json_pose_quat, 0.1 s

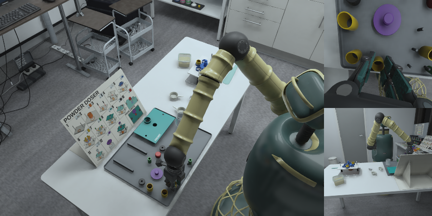R 437 299 36, 0 0 -100, -16 -99 0, 26. Base. Camera 160 798 1185, 37 -55 -75, -84 -55 -1
{"arm": {"position": [0.437, 0.299, 0.036], "rotation": [0.001, -0.997, 0.081, -0.001], "gripper": 0.026}, "base": [0.000, 0.000, 0.000]}

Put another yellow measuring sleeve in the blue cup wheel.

{"arm": {"position": [0.437, 0.299, 0.037], "rotation": [0.002, -0.997, 0.082, -0.001], "gripper": 0.019}}
